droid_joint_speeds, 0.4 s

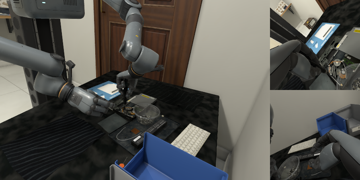R joints 29 61 -69 109 145 28 -10, 518 -95 642, 30 81 -49, 94 -35 0, 8, tips 17 29 123, 25 64 125, 6 44 75, -13 40 67. L joints 65 16 -80 58 101 -101 -144, 486 49 623, -7 -5 -100, 96 -29 -6, 7, tips 16 -34 123, 24 -57 124, 6 -59 124, -14 -43 56. Torso joints 526. Base. Camera 883 -468 960, -50 74 -44, 81 59 7

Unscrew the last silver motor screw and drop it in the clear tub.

[0.00, 0.00, 0.00, 0.00, 0.00, 0.00, 0.00, 0.92, 0.000, 0.000, 0.000, 0.000, 0.000, 0.000, 0.000, 0.000, 0.000, 0.000, 0.000, 0.000, 0.04, -0.11, -0.18, 0.06, -0.27, -0.09, -0.51, 1.00, 0.000, 0.000, 0.000, 0.000, 0.000, 0.000, 0.000, 0.000, 0.000, 0.000, 0.000, 0.000, 0.000, 0.000, 0.000, 0.000]
